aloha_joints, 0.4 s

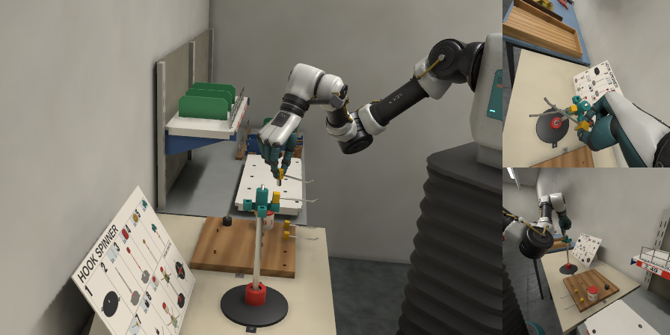R joints 12 42 127 44 -95 16, 437 -329 324, -5 -1 -100, 98 17 -5, 4, tips 15 32 124, 16 58 126, 7 45 63, -10 43 56, -22 42 51. Torso joints 449. Base. Camera 1223 509 764, -60 -72 -35, -78 62 6
[0.217, 0.736, 2.209, 0.762, -1.654, 0.279, 0.04, 0.015, 0.032, 0.124, 0.016, 0.058, 0.126, 0.007, 0.045, 0.063, -0.010, 0.043, 0.056, -0.022, 0.042, 0.051, 0.449, 0.000, 0.000, 0.000]

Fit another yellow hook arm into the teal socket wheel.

[0.458, 0.215, 2.091, 0.097, -1.903, 0.298, 0.00, 0.017, 0.046, 0.120, 0.018, 0.044, 0.121, 0.007, 0.045, 0.063, -0.010, 0.043, 0.055, -0.021, 0.042, 0.051, 0.449, 0.000, 0.000, 0.000]
